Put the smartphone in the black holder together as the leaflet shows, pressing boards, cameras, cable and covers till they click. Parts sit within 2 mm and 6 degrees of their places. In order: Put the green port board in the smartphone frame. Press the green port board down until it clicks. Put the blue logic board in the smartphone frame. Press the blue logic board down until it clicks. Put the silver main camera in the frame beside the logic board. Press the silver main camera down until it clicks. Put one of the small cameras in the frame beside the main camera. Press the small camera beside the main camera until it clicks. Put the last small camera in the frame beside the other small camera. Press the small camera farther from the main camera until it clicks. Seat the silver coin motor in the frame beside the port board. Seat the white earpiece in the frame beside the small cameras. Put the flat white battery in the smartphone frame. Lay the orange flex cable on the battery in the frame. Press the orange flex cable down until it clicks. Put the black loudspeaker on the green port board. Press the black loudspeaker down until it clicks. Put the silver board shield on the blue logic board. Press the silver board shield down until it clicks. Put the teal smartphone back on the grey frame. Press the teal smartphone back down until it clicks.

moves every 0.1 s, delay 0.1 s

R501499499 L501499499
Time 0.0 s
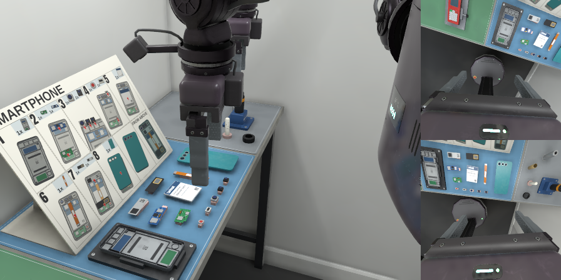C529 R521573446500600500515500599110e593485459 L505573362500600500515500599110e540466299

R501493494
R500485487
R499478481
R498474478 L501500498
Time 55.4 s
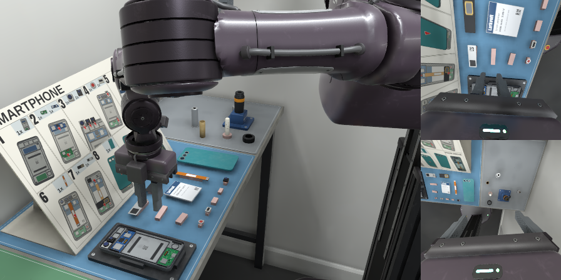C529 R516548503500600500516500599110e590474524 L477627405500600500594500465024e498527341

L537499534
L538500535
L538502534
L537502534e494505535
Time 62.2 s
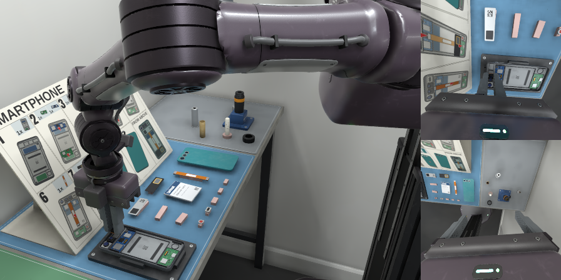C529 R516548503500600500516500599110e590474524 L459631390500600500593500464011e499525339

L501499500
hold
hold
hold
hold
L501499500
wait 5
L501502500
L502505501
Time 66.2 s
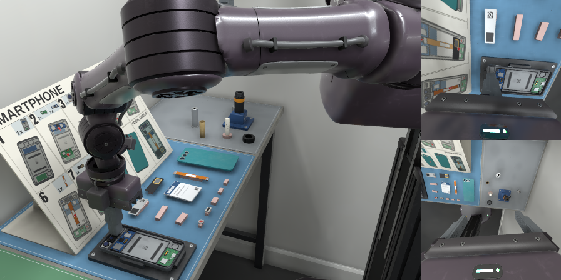C529 R516548503500600500516500599110e590473524 L459633391499600500593501464000e498527340

hold
L502502499
L503496500501500499524
L510490502
L521484505e504488494
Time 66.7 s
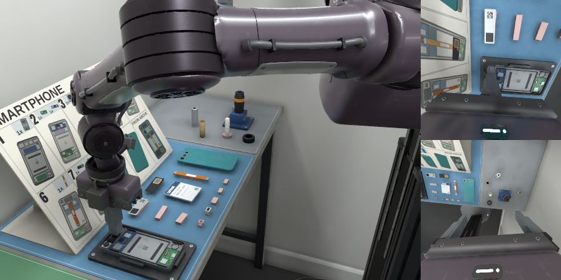C529 R516548503500600500516500599110e590474524 L459633392500600500593500464000e498527340

L534485509
L544490512
L547496513
L547500513
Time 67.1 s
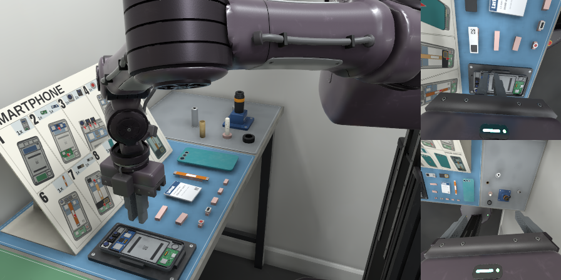C529 R516548503500600500516500599110e590474524 L473628395500600501593500464019e500523336

L546503513
L544505513e496503508
L537506511
L526506507
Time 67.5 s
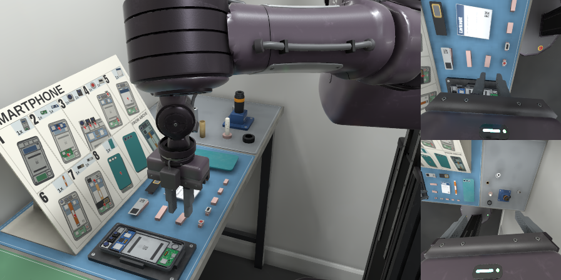C529 R516548503500600500516500599110e590474524 L493629401500600500593500464024e500524336

L515506504
L508506502
hold
hold
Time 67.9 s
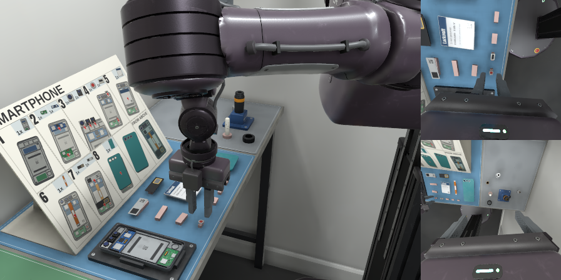C529 R516548503500600500516500599110e590474524 L501632403500600500593500464024e499526338

hold
L501500499
hold
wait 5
L501505499
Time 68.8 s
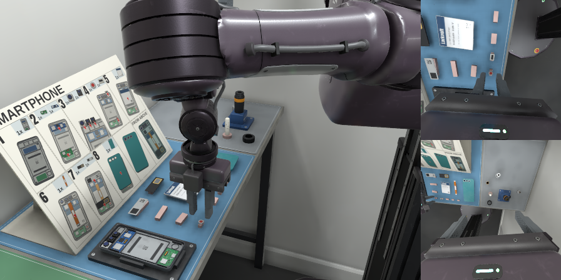C529 R516548503500600500516500599110e590474524 L501632403500600501593500464024e499527338

L501511499
L501511499
L500508500
L501505500
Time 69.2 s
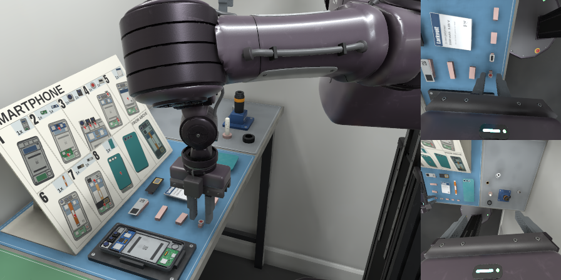C529 R516548503500600500516500599110e590474524 L501636403500600500593500464024e498529339

L501503500
hold
hold
L501500499500499500486
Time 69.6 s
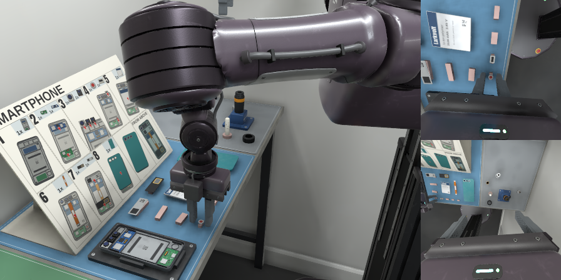C529 R516548503500600500516500599110e590474524 L501637403500600500593500464024e498530339

hold
hold
hold
hold
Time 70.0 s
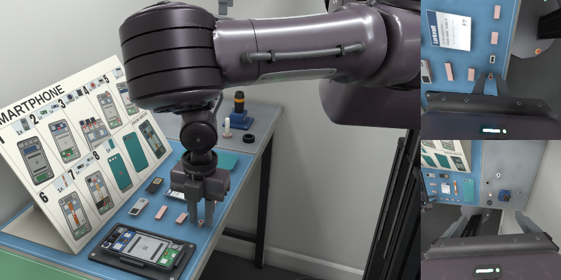C529 R516548503500600500516500599110e590474524 L501637403500600500594500465023e498530339

hold
L501499500500500501497
hold
hold
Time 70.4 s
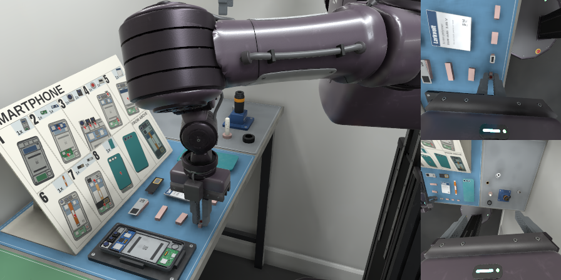C529 R516548503500600500516500599110e590474524 L501637403500600500594500465011e498530339

hold
L500496499
L500492498
L498486494
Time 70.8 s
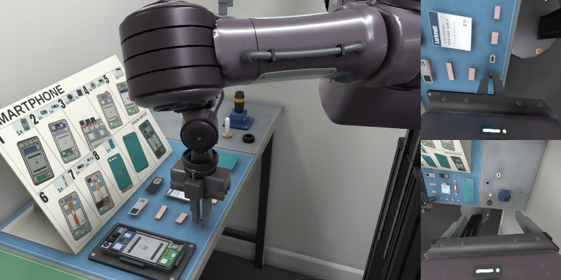C529 R516548503500600500516500599110e590474524 L501636403499600500594501465011e498530339

L495482489
L490484482
L487489476e512490479
L486494473e513492479
